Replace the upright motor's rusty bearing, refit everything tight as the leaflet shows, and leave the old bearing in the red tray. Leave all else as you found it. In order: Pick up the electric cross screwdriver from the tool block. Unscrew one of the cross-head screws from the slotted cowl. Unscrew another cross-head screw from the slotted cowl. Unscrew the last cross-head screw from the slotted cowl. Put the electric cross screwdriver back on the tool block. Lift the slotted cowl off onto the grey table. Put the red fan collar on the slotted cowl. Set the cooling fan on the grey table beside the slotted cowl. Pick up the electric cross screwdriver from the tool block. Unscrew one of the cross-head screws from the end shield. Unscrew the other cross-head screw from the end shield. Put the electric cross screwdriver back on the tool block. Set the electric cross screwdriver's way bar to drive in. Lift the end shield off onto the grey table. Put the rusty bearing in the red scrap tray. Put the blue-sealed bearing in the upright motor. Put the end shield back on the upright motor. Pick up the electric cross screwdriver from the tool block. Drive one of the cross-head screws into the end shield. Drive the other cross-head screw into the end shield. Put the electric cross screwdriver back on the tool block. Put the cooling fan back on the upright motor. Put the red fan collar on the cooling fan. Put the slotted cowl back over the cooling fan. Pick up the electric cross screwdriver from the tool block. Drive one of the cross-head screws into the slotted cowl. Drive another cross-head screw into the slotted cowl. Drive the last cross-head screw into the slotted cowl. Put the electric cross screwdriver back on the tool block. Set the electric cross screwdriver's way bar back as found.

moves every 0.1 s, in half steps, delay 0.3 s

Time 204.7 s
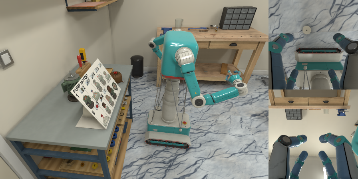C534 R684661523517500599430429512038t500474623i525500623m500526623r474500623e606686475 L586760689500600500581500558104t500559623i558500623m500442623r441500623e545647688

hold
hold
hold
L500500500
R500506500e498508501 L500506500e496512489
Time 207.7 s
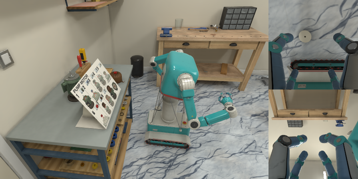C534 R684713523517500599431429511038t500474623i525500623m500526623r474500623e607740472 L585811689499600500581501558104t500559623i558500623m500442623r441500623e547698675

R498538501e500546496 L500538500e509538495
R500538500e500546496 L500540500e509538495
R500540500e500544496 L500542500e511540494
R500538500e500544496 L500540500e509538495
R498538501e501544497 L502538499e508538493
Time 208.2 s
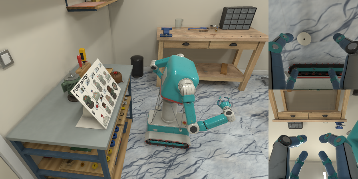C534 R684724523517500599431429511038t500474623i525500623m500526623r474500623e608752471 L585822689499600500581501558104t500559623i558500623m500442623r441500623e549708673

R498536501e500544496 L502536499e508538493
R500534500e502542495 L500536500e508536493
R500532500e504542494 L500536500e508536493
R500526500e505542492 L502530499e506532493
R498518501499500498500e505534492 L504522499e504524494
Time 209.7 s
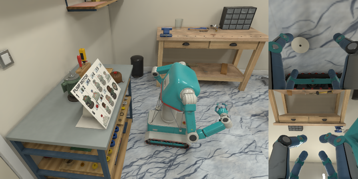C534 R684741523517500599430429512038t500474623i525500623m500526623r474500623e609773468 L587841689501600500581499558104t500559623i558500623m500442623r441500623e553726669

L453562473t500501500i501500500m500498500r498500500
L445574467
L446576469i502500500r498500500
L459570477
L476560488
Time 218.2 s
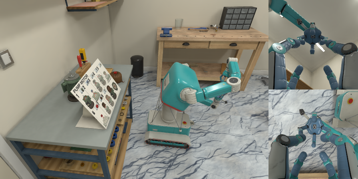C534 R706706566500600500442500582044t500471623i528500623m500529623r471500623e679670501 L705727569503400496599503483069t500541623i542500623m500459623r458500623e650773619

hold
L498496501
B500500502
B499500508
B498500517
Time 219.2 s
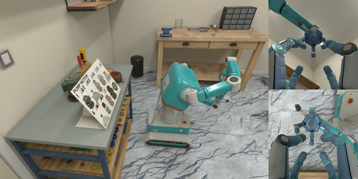C534 R705706573500600500438500578044t500471623i528500623m500529623r471500623e681670505 L705725573500400500599500489069t500541623i542500623m500459623r458500623e650771618

L500498500 B494508564
R499496503 B494510571
L501498502 B493512577
R498498501500498500500 B493515583
L498496501 B493517590
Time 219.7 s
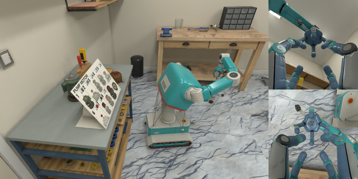C534 R700706594500600500424500565044t500471623i528500623m500529623r471500623e689670522 L700725594500400500600500509069t500541623i542500623m500459623r458500623e638771627

B494520592
R500496500 B495523596
L499498503 B497526596
B497529590
B497533580
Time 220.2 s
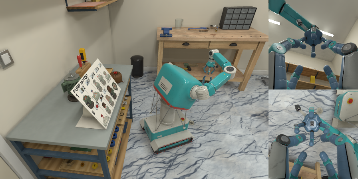C534 R685706621500600500409500541044t500471623i528500623m500529623r471500623e695670549 L686725622500400500593500536069t500541623i542500623m500459623r458500623e618771636

B497536578
B497538575
B497542564
B497544557
B497547550
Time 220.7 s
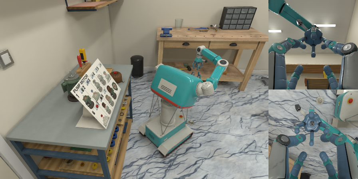C534 R663706649500600500401500510044t500471623i528500623m500529623r471500623e695670582 L664725649500400500578501563069t500541623i542500623m500459623r458500623e594771641

B498549541
B498552533
L500498500 B498554519
R503496497 L502496495 B498555512
B498555513
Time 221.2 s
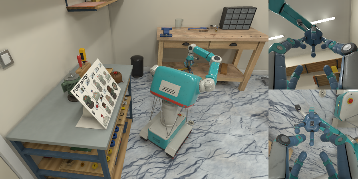C534 R645706663500600500401500489044t500471623i528500623m500529623r471500623e689670606 L645725664500400500563500578069t500541623i542500623m500459623r458500623e578771641

hold
hold
R501496497
hold
hold
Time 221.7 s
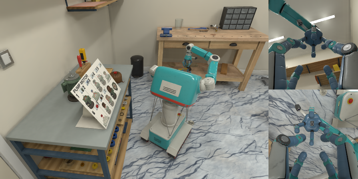C534 R643706665500600500401500486044t500471623i528500623m500529623r471500623e688670611 L643725666500400500560501580069t500541623i542500623m500459623r458500623e575771641

hold
hold
R509498490 L493504503500500504500 B500500500
R524500478 L482512504500502511500
R545502462 L468526512498500524500
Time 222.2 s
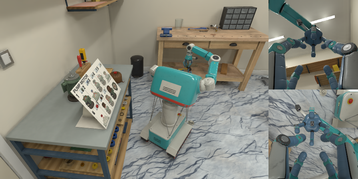C534 R644706664500600500401500487044t500471623i528500623m500529623r471500623e689670610 L644725665500400500561501579069t500541623i542500623m500459623r458500623e576771641

R557508453 L449542523494498536500
R574502436 L438546523494500547500
R582510433e582496429 L433556527493502554500
R585518430e580488417 L431556528493500560500
R578522430e572502418 L431548528493500562500
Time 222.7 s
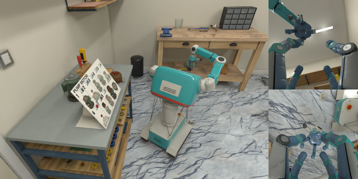C534 R655707655500600500401500487044t500471623i528500623m500529623r471500623e699672605 L636732669522402503559516579069t500542623i542500623m500459623r458500623e562776640

R571542433499502498500e564524425 L437542526492500563500
R560556437t500504500i496500500m500496500r504500500e556532428 L441534524491500561500
R543572443500500500500t500505500m500495500r505500500e545538438 L443530524491498561500
R527586453i496500500e534544453 L445528525493498562500
R510594464t500506498i491500497m500491497r509500497e522546473 L448524522493500562500
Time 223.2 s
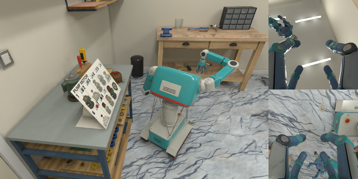C534 R676716637500600500401500488044t500471623i528500623m500529623r471500623e719673584 L620746676572431509540551576069t500542623i542500623m500459623r458500623e521775639

R498600471t500501500i499500500m500499500r501500500e517550483 L448522522492500563500
R492602478e511552494 L451520523491498561500
R490604478e507554497 L453518522491498561500
R486602480 L453516522493500562500
R486600480 L455516521493500562500
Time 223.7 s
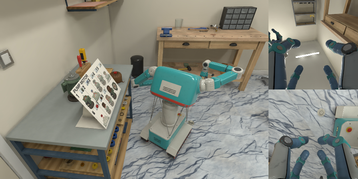C534 R680741626500600500401500488030t500478622i522500622m500521622r478500622e728685572 L606755682598483512503570572069t500542623i542500623m500459623r458500623e490754649

R486602480 L455516523492500563500
R489602481 L457516522493500560500
R489602481501500502500 L461514521494500558500
R486600480 L467512515495500549500
R486600480e489560500 L476508511496500536500
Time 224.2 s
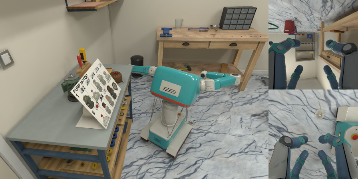C534 R677770621500600500401500487034t500477623i524500623m500524623r476500623e729701572 L595762687590542511462565566069t500542623i542500623m500459623r458500623e480716670

R487602482e485558501 L484502508498500522500
R489602481 L491498504
R489600481 L496498500499500503500
R486602480
R486602480
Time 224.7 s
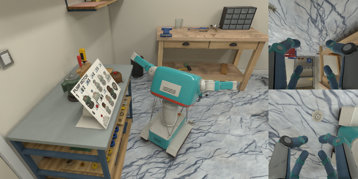C534 R674800615500600499401500487034t500477623i524500623m500524623r476500623e726719572 L588766691571570509442550564069t500542623i542500623m500459623r458500623e492685683

R488602479
R489600481
R490594485
R491588486
R493576492
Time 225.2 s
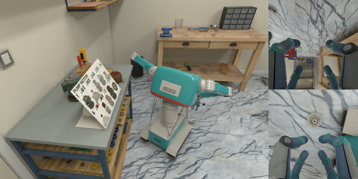C534 R671828610500600499401500487034t500477623i524500623m500524623r476500623e719737570 L587766691570571508442550564069t500542623i542500623m500459623r458500623e493684683

R496566495
R499562498500502500500
R500560500
R499548498
R499534498
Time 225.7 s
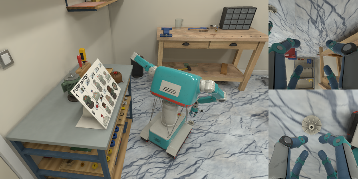C534 R669851607500600499401500487034t500477623i524500623m500524623r476500623e710750569 L588766691570571508442550564069t500542623i542500623m500459623r458500623e493684683

R500516500
R500502500
hold
hold
hold
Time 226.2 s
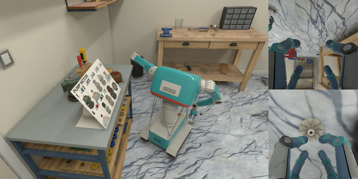C534 R670861607500600499401500488034t500477623i524500623m500524623r476500623e703756569 L588766691570571508442550564069t500542623i542500623m500459623r458500623e493684683

hold
R501496502
hold
hold
hold
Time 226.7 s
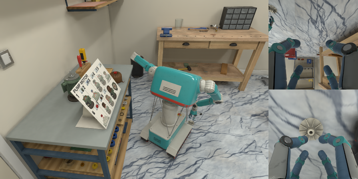C534 R669861607500600500401500488034t500477623i524500623m500524623r476500623e703756569 L588766691570571508442550564069t500542623i542500623m500459623r458500623e493684683

R503508501e494500507
R504520505
R504530505
R503536503
R503540501
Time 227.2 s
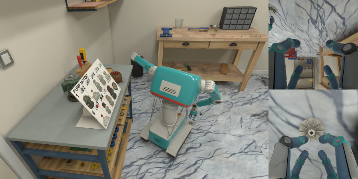C534 R670862608500600500401500488034t500477623i524500623m500524623r476500623e702756570 L588766691570571508442550564069t500542623i542500623m500459623r458500623e493684683

R500540500
R499540498
R499540498t500504500i497500500m500496500r504500500
R500534500t500511500i489500500m500489500r511500500
R500526500m500489500r511500500
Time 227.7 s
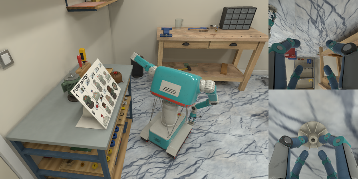C534 R671873609500600500401500488034t500477623i524500623m500524623r476500623e694761571 L588766691570571508442550564069t500542623i542500623m500459623r458500623e493684683

Rt500506497i490500496m500489496r510500496
R501504497t500515491i479500488m500478487r522500487
Rt500524483i470500477m500468475r533500475
Rt500524484i470500477m500468475r533500475
R499500498t500524483i469500476m500467474r533500474
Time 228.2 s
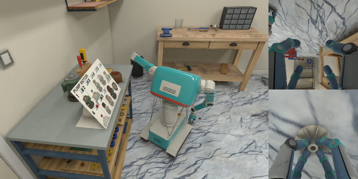C534 R671880609500600500401500488018t500484623i515500622m500515623r484500623e685766572 L587766691570571508442550564069t500542623i542500623m500459623r458500623e493684683

Ri469500476
hold
hold
R499488498
R499478498
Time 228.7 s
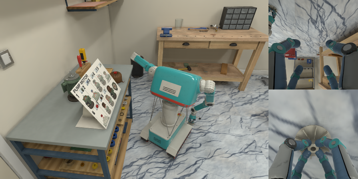C534 R671880609500600500401500488014t500486621i514500621m500514621r486500621e685766572 L588766691570571508442550564069t500542623i542500623m500459623r458500623e493684683

R502468499t500521486i471500479m500470478r530500478
R506462498t500516490i478500486m500476484r524500484
R516446496
R524428491501500502500e575456489
R534410489t500518489i476499484m500474483r526499483e586442485
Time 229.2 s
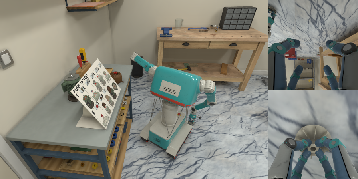C534 R671876609500600500401500488015t500486621i514500621m500514621r486500621e689764571 L588766691570571508442550564069t500542623i542500623m500459623r458500623e493684683

R539400485t500521487i473499481m500471479r529499479e584434479
R540396487500498500500t500523485i470499478m500468476r531499476
R537396486t500524484i469499476m500467474r533499474
R537400486500500500500i469499476r533499474
R534408487t500524483i469499476r533499474
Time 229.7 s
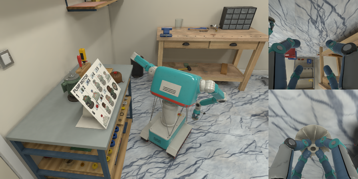C534 R679854606500600500401500488015t500486622i514500621m500514621r486500621e709751567 L588766691570571508442550564069t500542623i542500623m500459623r458500623e493684683

R524434491
R515458494
R507480495t500522485i471499479m500470477r530499477
Rt500517490i478499486m499476484r524499484
Ri478499486r524499484
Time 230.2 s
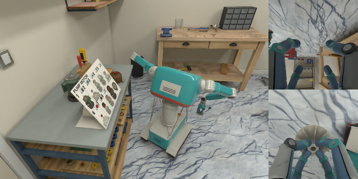C534 R687832602500600500401500488014t500486621i514500621m500514621r486500621e724734560 L588766691570571508442550564069t500542623i542500623m500459623r458500623e493684683

Ri478499486r524499484
Rt500517490i478499486r524499484
R501492502 L499492498
R501486502e497490499 L499486498502500499500e497494497
R501478502i478499486m499476485r524499484e494484496 L499478498e490496495
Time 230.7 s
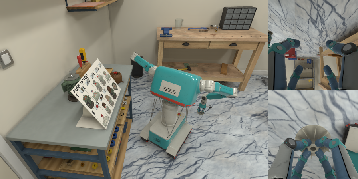C534 R688831602500600500401500488015t500486622i514500621m500514621r486500622e725732559 L588766691570571508442550564069t500542623i542500623m500459623r458500623e493684683

R500474500i478499486m499476485r524499484e493478494 L497472499e489492493
R502468499502500499500i478499486m499476485r524499484e493474492 L497468499e489486493
R501462502i478499486m499476484r524499484e490466491 L500462500e488482492
R501456502i478498486m499476484r524499484e488460492 L499456498e488476492
R500450500i478498486m499476484r524498484e491456493 L497450499e490470491
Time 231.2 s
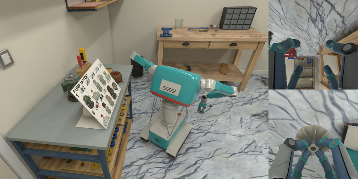C534 R688826603500600500401500488015t500486622i514500621m500514622r486500622e724729559 L588761691571570509442550564069t500542623i542500623m500459623r458500623e492682682

R499446498i478498486m499476484r524498484e492454490 L499444498e492462490
R500446500i478498486m499476484r524498484e493456492 L499448498e493462492
R500452500i478498486m499476484r524498484e491458493 L499452498e493470494
R497456499i478498486m499476484r524498484e490460495 L499456498e493474494
R500456500i478498486m499476484r524498484e490458495 L499456498e493472494
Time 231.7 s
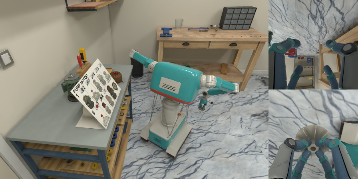C534 R688813603500600501401500488015t500486622i514500621m500514622r486500622e722717556 L588748691571570509442550564069t500542623i542500623m500459623r458500623e489674679

R500456500i478498486m499476484r524498484e490458495 L497456499e493472494
R499456498i478498486m499476484r524498484e490458495 L500456500e493472494
R500454500i478498486m499476484r524498484e492458495 L499454498e496470495
R499458498i478498487m499476485r524498484e492462495 L499458498e496472495
R499458498i478498487m499476485r524498484e492462495 L499460498e496472495
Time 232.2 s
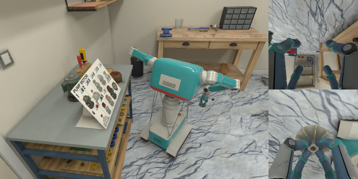C534 R688801603500600501401500488015t500486622i514500621m500514622r486500622e720705554 L587737691571570509442550564069t500542623i542500623m500459623r458500623e487665678

R499460498i478498486m499476484r524498484e490462495 L500460500e497472497
R500456500i478498486m499476484r524498484e490458495 L500454500e496468495
R498456501i478498486m499476484r524498484e490460497 L499456498e496470495
R498458501i478498486m499476484r524498484e492462496 L497460499e496470495
R499458498i478498486m499476484r524498484e492462496 L499460498e497470497
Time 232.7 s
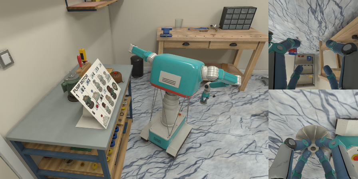C534 R688790603500600501401500488015t500486622i514500621m500514622r486500622e717694553 L588726691571570510442550564069t500542623i542500623m500459623r458500623e486657676

R501458497i478498486m499476484r524498484e492460495 L499458498e499470496
R499454498i478498486m499476484r524498484e492458495 L499454498e499466496
R497456499i478498486m499476484r524498484e492460496 L499454498e499466496
R499458498i478498486m499476484r524498484e492462496 L500458500e499468496
R499460498i478497486m499476484r524498484e492462496 L500460500e499468496
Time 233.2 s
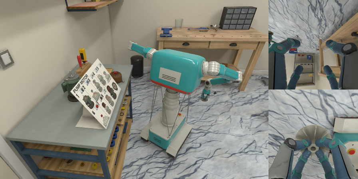C534 R688779603500600501401500488015t500486622i514500621m500514622r486500622e715683551 L587715691571570510442550564069t500542623i542500623m500459623r458500623e485648675

R500454500i478497486m499476484r524498484e492460496 L500454500500502500500e499464496
R500456500i478497486m499476484r524497484e492460496 L499456498e499464496
R500456500i478497486m499476484r524497484e492462496 L499456498e499466496
R497458499i478497486m499476484r524497484e492462496 L499456498e499466496
R497456499i478497486m499476484r524497484e492462496 L497456499e499466496
